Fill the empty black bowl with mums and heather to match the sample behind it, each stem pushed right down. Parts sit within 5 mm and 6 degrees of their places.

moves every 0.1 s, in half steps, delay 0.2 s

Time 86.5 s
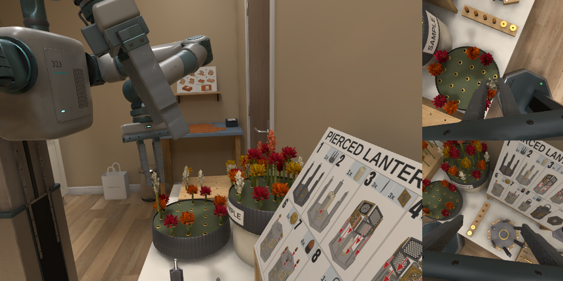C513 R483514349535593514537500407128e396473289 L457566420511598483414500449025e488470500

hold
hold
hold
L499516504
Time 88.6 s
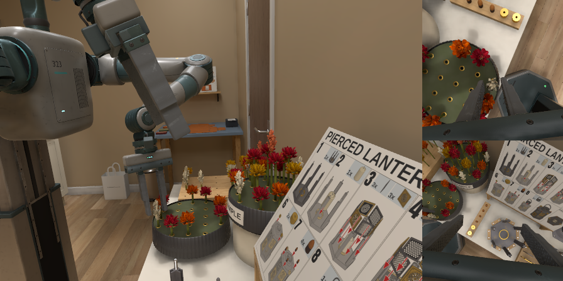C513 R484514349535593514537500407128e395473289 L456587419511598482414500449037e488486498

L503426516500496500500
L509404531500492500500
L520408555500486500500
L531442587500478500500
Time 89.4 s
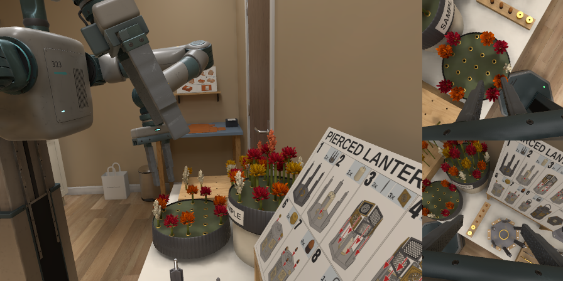C513 R483514349535593514537500407128e396473289 L461571432513598483420500440037e489472513

L545518628500466500500
L547518628502466499500
L548518630502468499500e462506630
L548518630502468499500e456504627
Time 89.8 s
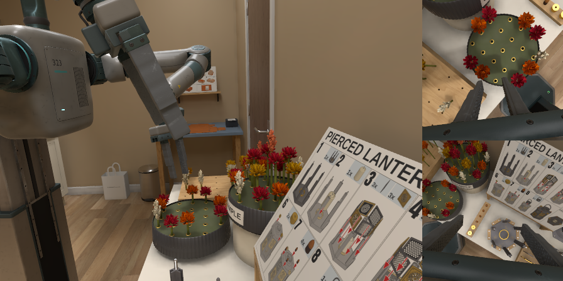C513 R483514349535593514537500407128e395473289 L471574456516598486435500424042e487473536

L547516628500468500500e449500619
L544516623500468500500
L540514609500472500500
L532512589502476499500
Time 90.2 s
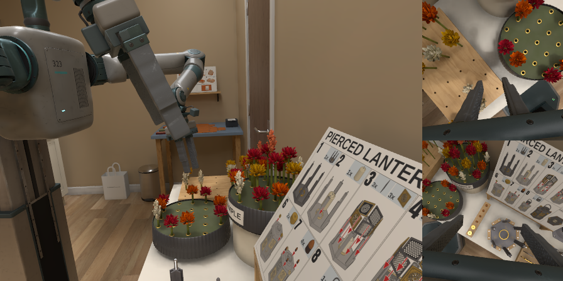C513 R483514349535593514537500407128e395473289 L479577477518598489451500413042e480475558

L522508562502484499500
hold
L504500513
hold
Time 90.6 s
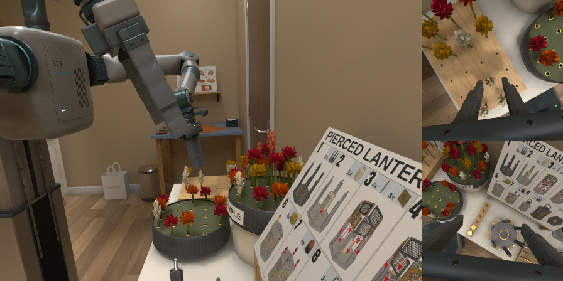C513 R483514349535593514537500407128e395473289 L485579492519598492462500407042e472475572

hold
hold
L499536502
L497568503e509548489
L497578503e509554487
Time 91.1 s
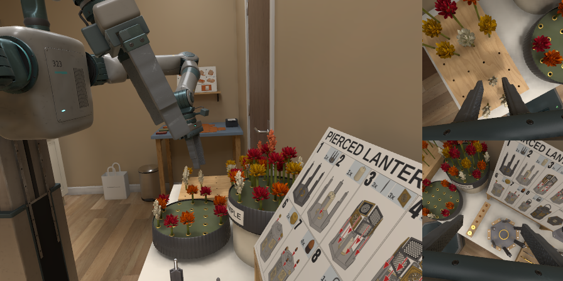C513 R484514349535593514537500407128e395473289 L485579492519598493463500407042e471476574

L499558502e506540492
L499530502e503522495
L496514501e501514498
Le501504498
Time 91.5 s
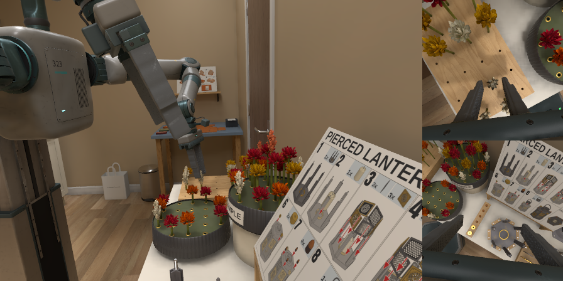C513 R484514349535593514537500407128e395473289 L485590492519598493463501407042e472483572

L496500501499500498478
hold
hold
hold
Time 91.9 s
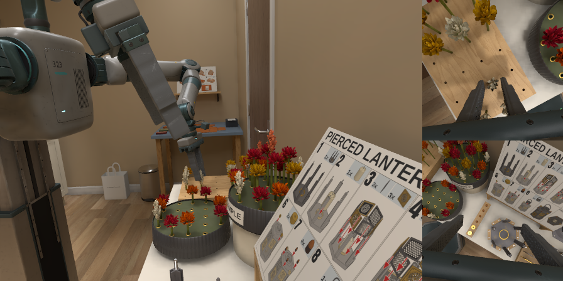C513 R483514349535593514537500407128e395473289 L485592492520598493463501407025e473485572

L499494502500500500492
L499474502
L498446501e497456505
L498412501
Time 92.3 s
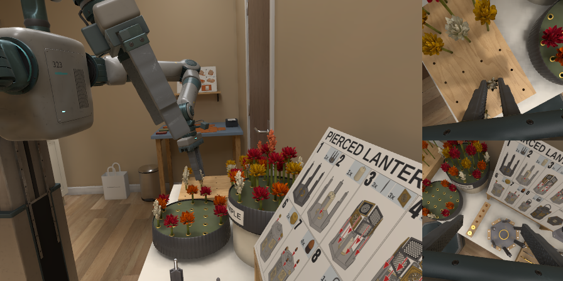C513 R484514349535593514537500407128e395474289 L485591492520598493463501407025e472485572

L499390496
L500388477
L500398450e518426461
L503422418e539442426
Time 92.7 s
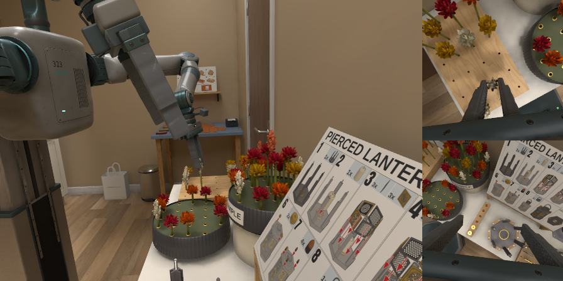C513 R484514349535593514537500407128e395473289 L485579492520598493463501407025e471476573

L505442394e551456396
L505456382e553470387
L506462377498500501500e547474382
L506468377
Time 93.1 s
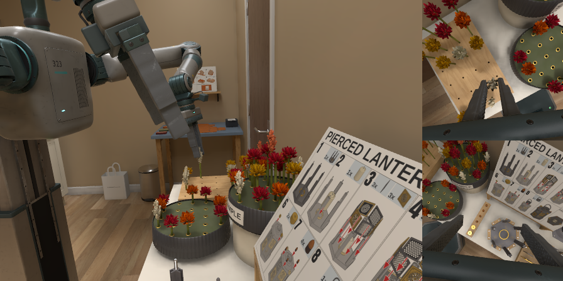C513 R483514349535593514537500407128e395473289 L486565481520598493463501407025e476465563

L504476376
L504492376
L506506376e528510373
L508518375
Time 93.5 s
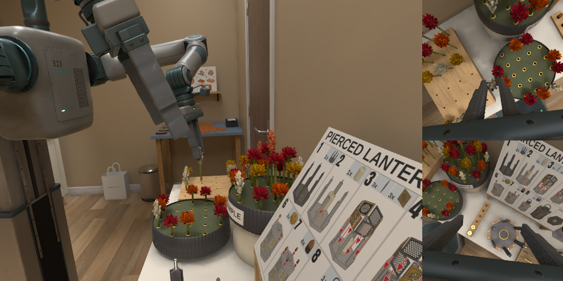C513 R483514349535593514537500407128e395473289 L487559457519598493463500407025e484461543

L508524375
L506530376
L504530378
L505530382e499538382
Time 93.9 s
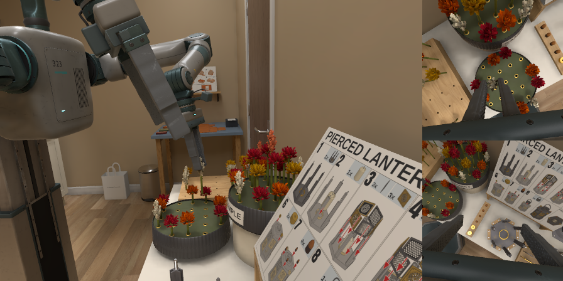C513 R484514349535593514537500407128e395473289 L489562435519598493463500407025e488464521

L506528390498502499500e494534392
L504522407
L503518430
L503508460
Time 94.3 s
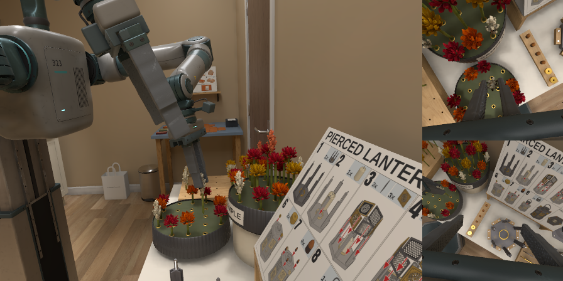C513 R483514349535593514537500407128e395473289 L490568415519598493463500407025e488470501

hold
hold
L498498501
hold
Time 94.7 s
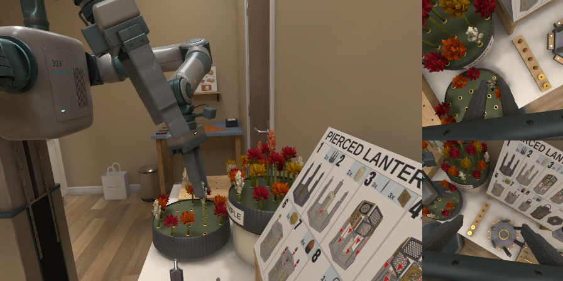C513 R484514349535593514537500407128e396473289 L491570408519598492462500407025e487473493

hold
L496518501
L496534501
L497544503
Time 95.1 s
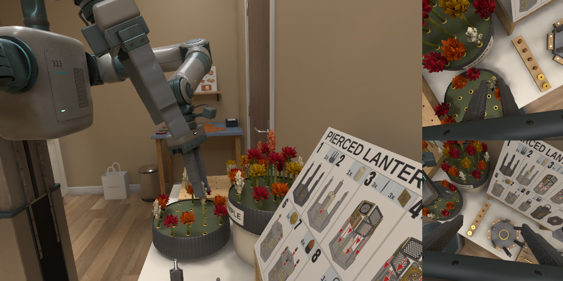C513 R483514349535593514537500407128e395473289 L491570408519598492462500407025e487473493

L499540502
L499548502
L499556502e497538482
L499558502
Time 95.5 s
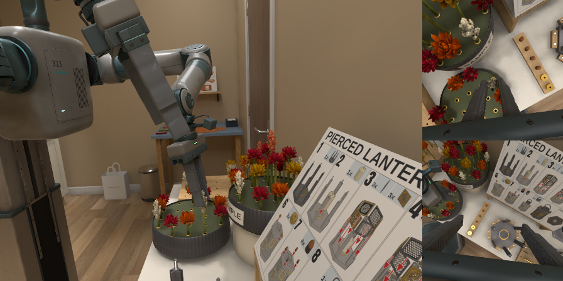C513 R484514349535593514537500407128e395473289 L491577408519598492462500407025e487478492

L498548501499500498500
L499528502
L499512502
hold
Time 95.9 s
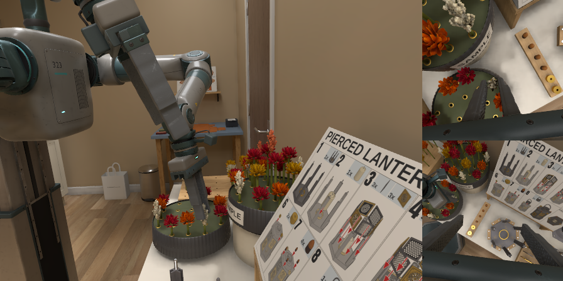C513 R484514349535593514537500407128e396474289 L491586408520598492462500407025e487484490

hold
hold
hold
L499502502501500502513
hold
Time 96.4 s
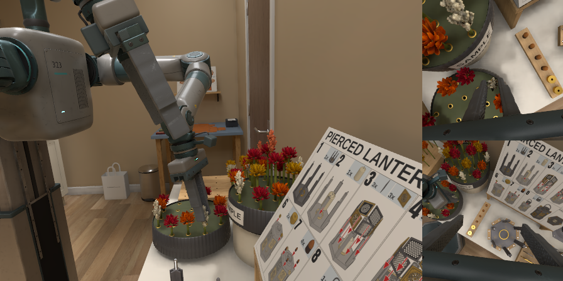C513 R483514349535593514537500407128e396473289 L491587408520598492462500407025e487485490

L499500502500500500500
hold
L497482503
L496458507
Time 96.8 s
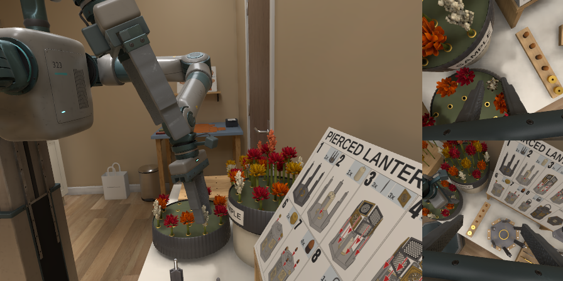C513 R484514349535593514537500407128e396474289 L491587408519598492462500407038e487485490

L494428514
L491402527e505432532
L484408553500502500500e507430554
L477438586500504500500e509448574
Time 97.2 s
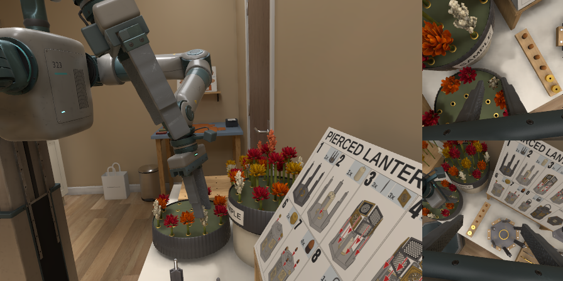C513 R483514349535593514537500407128e396473289 L491582408520598492462500407038e487481491

L470476613501506502505e509470595
L468500626
L465512631501504502500
L467514630502506499500
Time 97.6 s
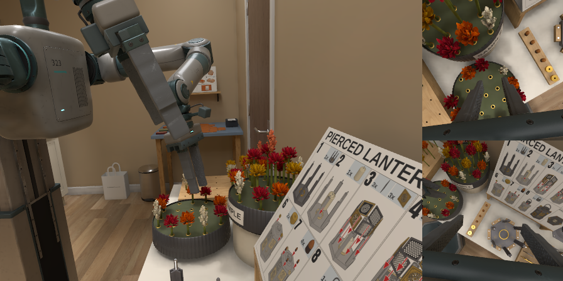C513 R483514349535593514537500407128e395472289 L488570420520598491461500408043e489471503

L465516631502506499500e494500608
L465516631e488500610
L465514631501504502500e481502616
L465516631501506502500e475506624
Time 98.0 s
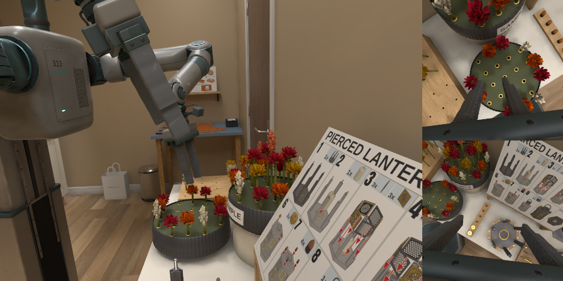C513 R484514349535593514537500407128e395473289 L482572442520598491458500409043e489471523

L465516631e469508622
L463516631502506499500e462508621
L464514627502506499500e455508625
L467514622
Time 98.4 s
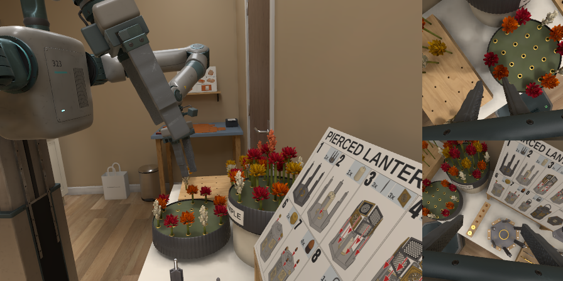C513 R483514349535593514537500407128e395473289 L477575464519598490455500411043e485472544

L469514609501504502500e440526624
L474512591e442530608
L483508563500502500500e455524575
L491502534e476512538
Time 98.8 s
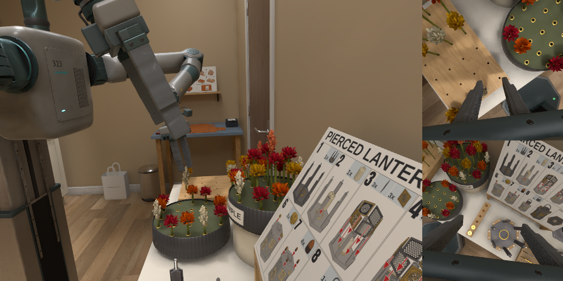C513 R483514349535593514537500407128e395473289 L472578484519598490452500412043e476474565

hold
hold
hold
hold
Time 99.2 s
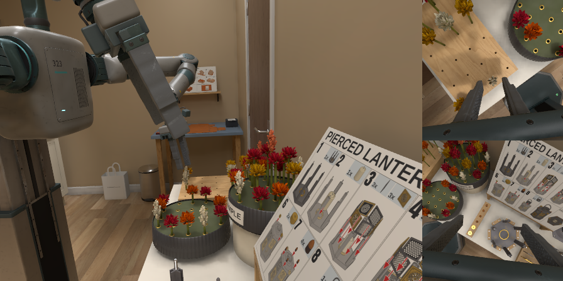C513 R483514350535593514537500407128e395473289 L469579492519598489451500413043e470477575

L499536504
L499570504
L497580505
L499560502e498556501
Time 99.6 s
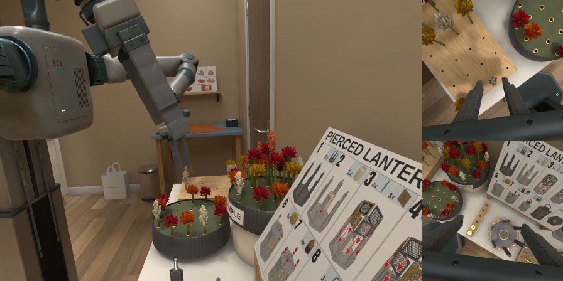C513 R483514349535593514537500407128e395473289 L470580492519598490452500413043e470478575

L499532502e498532499
Le498514501
hold
L496498501500500500477
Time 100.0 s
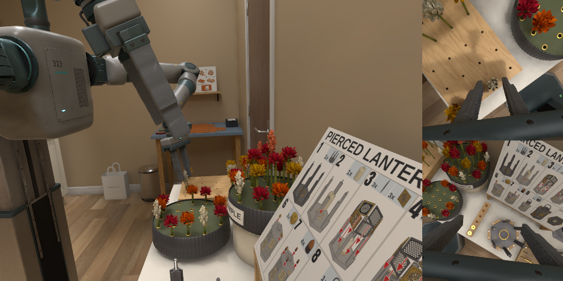C513 R484514349535593514537500407128e395473289 L470591492519598490452500413043e471488574

hold
hold
hold
L498494501500500500492
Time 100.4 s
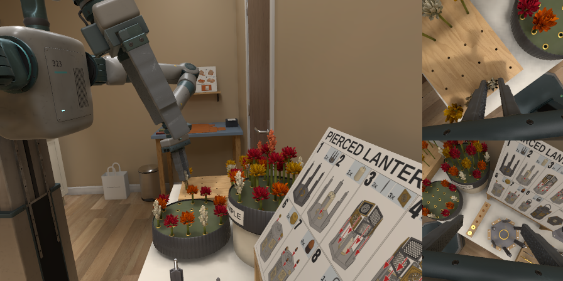C513 R483514349535593514537500407128e395473289 L470592492519598490452500413025e471489574

L498476501
L498450501
L498420501
L498400499
L497396482
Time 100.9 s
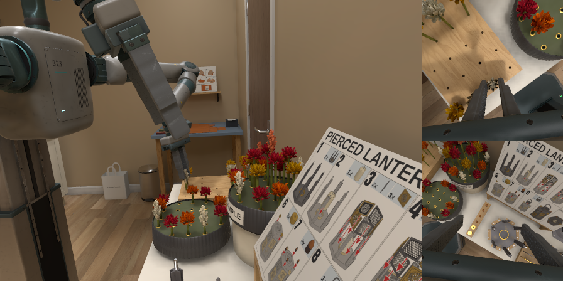C513 R484514349535593514537500407128e395473289 L470588492519598490452500413025e471486574

L495408460e522428460
L495440431
L493470404
L491494388500502500500
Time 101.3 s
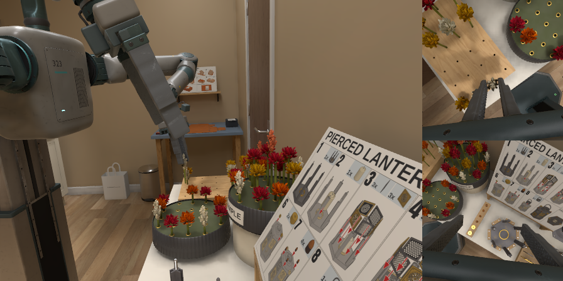C513 R483514349535593514537500407128e395473289 L470574491519598490452500412025e471475574

L491502384e561508364
L490504386
L490504393
L491504411
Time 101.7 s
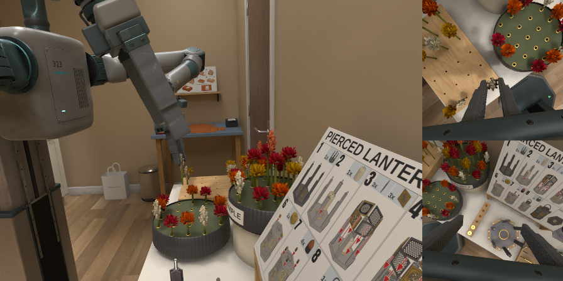C513 R484514349535593514537500407128e395473289 L469569472518598491451501413025e482473554

L493502433
L495500460
hold
hold
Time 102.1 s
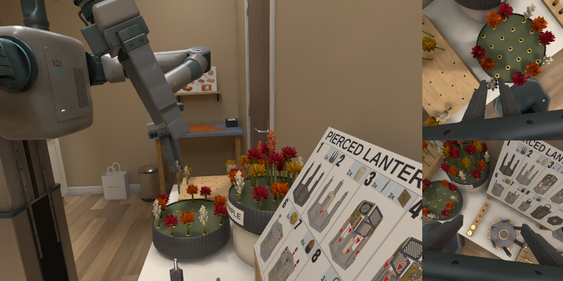C513 R483514349535593514537500407128e395473289 L468570457519598491451501413025e487475535

hold
hold
hold
L501518502
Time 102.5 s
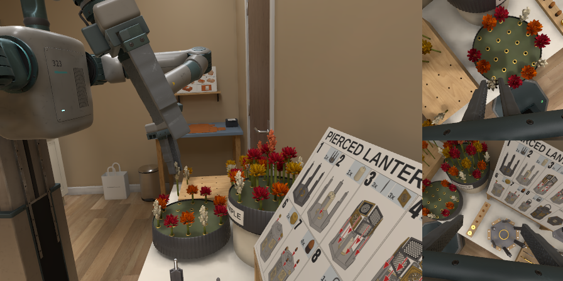C513 R483514349535593514537500407128e395473289 L467570454519598490451500413025e488475533

L501534504
L501544504
L499542504e502530493
L499548502
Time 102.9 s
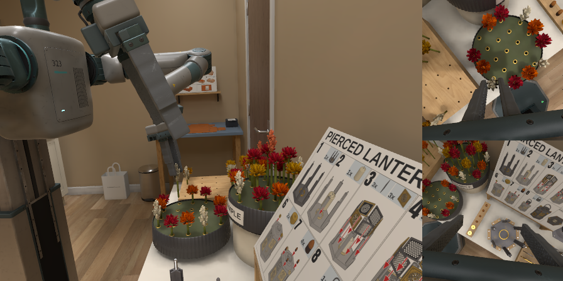C513 R483514349535593514537500407128e395473289 L468572453519598490451500413025e488477533

L496556501
L498558501
L499548502
L499530502
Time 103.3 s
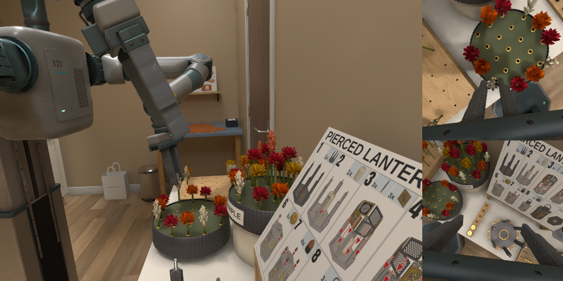C513 R483514349535593514537500407128e395473289 L468581454519598490451500413025e488484532

hold
hold
hold
hold
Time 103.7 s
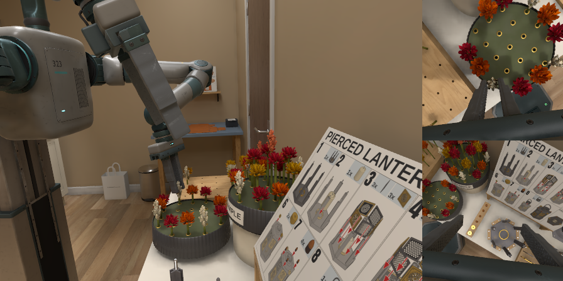C513 R484514349535593514537500407128e395473289 L468587454519598490451500413025e488489532

L497502503501500502512
hold
L499502502
L499498502
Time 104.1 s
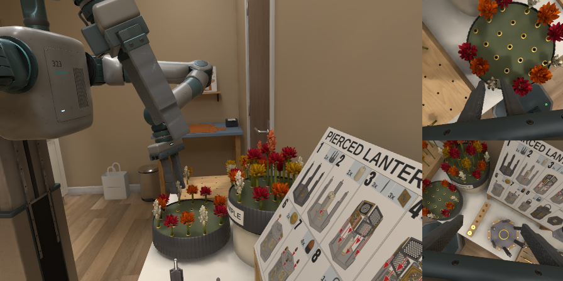C513 R483514349535593514537500407128e395473289 L468587454519598490451501413034e488489532

L499492502
L497470505
L498444509500502500500e501450510
Re504498501 L500414521500506500500e496422528
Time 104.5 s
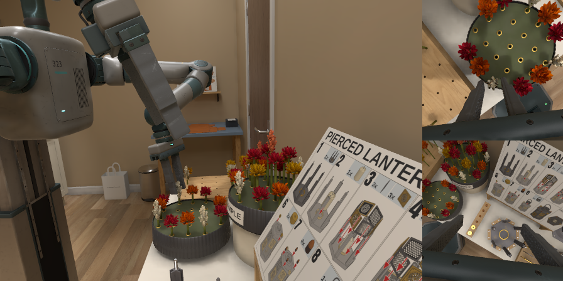C513 R483514349535593514537500407128e395473289 L468587454518598490451500413037e488489532

L499402540500512500500e488412553
L500428573500520500500e475430595
L501466604500528500505e461454624
L501502625500534500500e447476649
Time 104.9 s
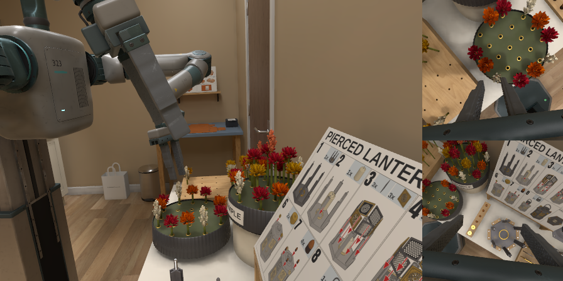C513 R483514349535593514537500407128e395473289 L468573458518598489447500415037e487479536

L501518633500536500500e434488654
L501524633500536500500e422496649
L502524630500536500500e407510654
L501524627500536500500e392532652
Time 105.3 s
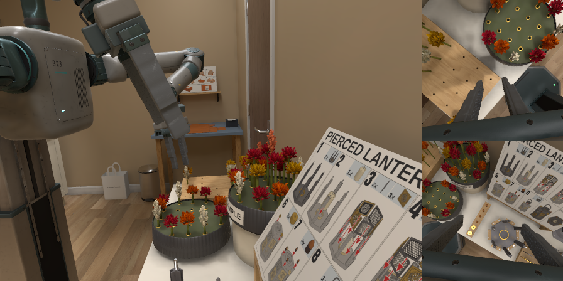C513 R484514350535593514537500407128e395473289 L469573478516598486432500427042e479473559

L501524620500534500500e386540639
L500520602502528499500e401530612
L500516579502522499500e424520576
L499510548e454516542
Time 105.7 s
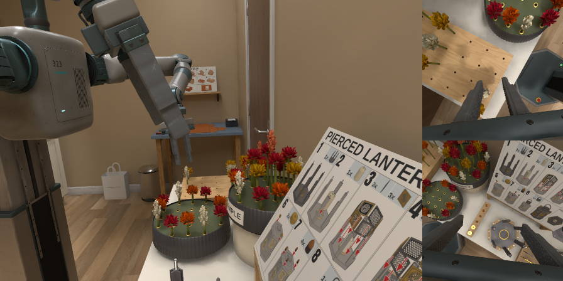C513 R483514349535593514537500407128e395473289 L469577499512598483418500442042e462476586

L500504523e478510519
Le495502506
hold
L498498501500500500500
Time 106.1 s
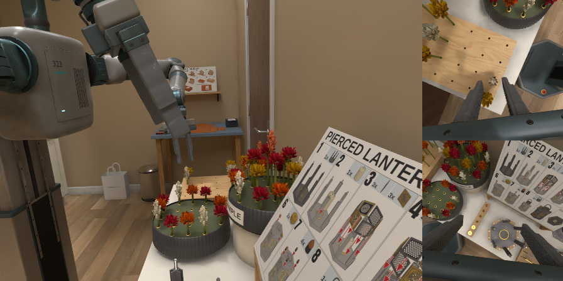C513 R483514350535593514537500407128e395473289 L470579507511598482414500449042e451479596

hold
hold
L496536501
L496570501
L494578502
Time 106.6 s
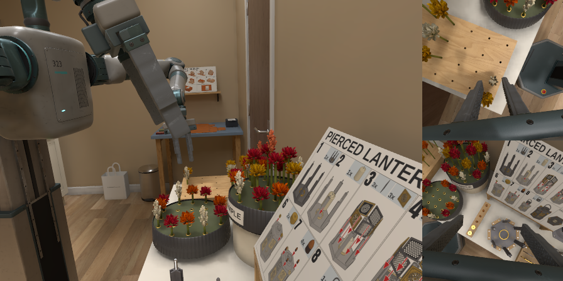C513 R483514349535593514537500407128e395473289 L470579507511598482414500449042e451479596

L496560501
hold
L496512501
hold
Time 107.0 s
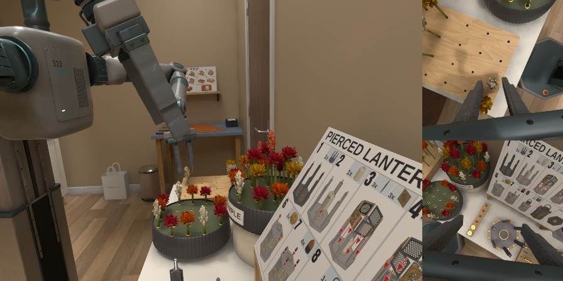C513 R484514349535593514537500407128e395473289 L469590507511598482414500449042e453486594

L498500501500500500478
hold
hold
hold
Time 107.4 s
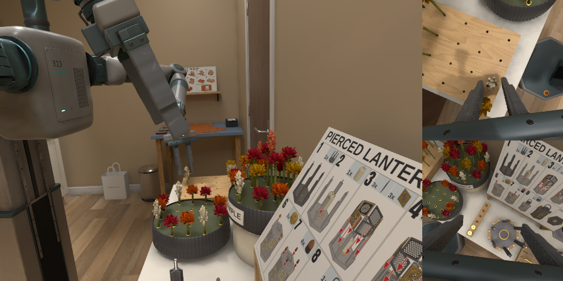C513 R483514349535593514537500407128e395473289 L469592507511598482414500449025e453488594

L498494501500500500492
L498474501
L498446501
Re504502501 L500412500e489444512
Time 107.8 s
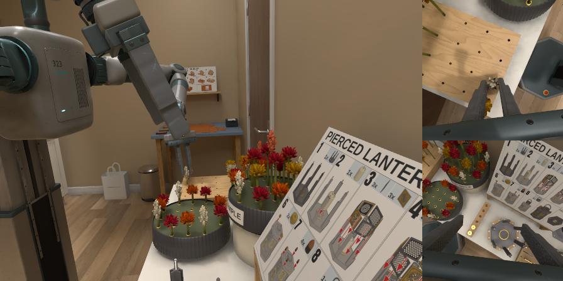C513 R484514349535593514537500407128e395473289 L469592507510598483414500449025e453487594

L501390496e490432509
L511390474e515426485
L523406450
L539430420
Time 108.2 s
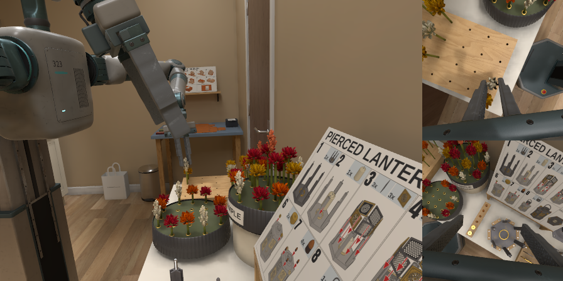C513 R483514350535593514537500407128e395473289 L469579507511598482414500449025e451480596

L548454401
L555466388
L555472386e583476391
L555472386e574476389
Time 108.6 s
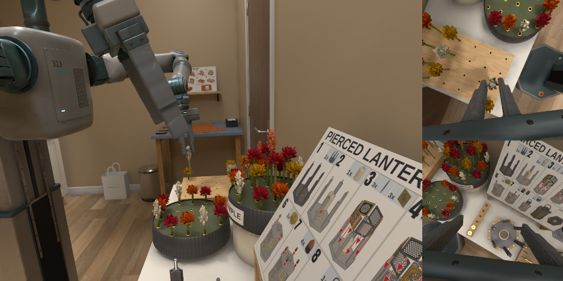C513 R483514350535593514537500407128e395473289 L474567498510598483414500449025e461471586

L553472387e566478389
L555472386e559482387
L555474386e552486391
L557484388498502499500e546498393
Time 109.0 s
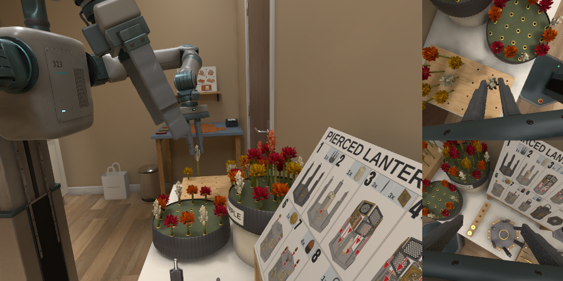C513 R484514349535593514537500407128e395474289 L485562476510598483414500449025e474466567

L554498391e542508392
L548526401
L542552415
L532560437
